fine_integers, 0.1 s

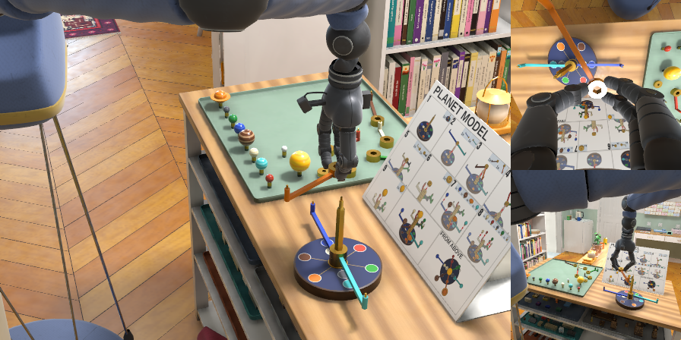R 670 -352 197, -1 3 -100, 0 100 3, 21, tips 0 -22 175, 15 23 177, -15 21 177. Base. Camera 273 -1669 1047, 15 83 -53, 98 -18 -1
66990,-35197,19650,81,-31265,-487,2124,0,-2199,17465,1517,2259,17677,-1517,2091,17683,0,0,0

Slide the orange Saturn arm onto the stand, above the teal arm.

66155,-39953,20640,402,-31215,-412,630,0,-58,16517,1517,369,16982,-1517,359,17030,5,0,-6
